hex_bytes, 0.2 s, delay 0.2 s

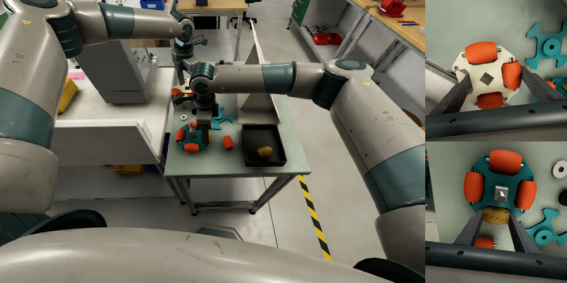R -25 547 398, 0 100 0, 5 0 100, 55. L -103 501 614, 0 100 0, 67 0 -74, 106. Base. Head 8 56. Camera 589, 0 83 55, 100 0 0

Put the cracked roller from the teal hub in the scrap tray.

7BE7F86EF7F87FE771A5F8008008008008008007B5800800800800800
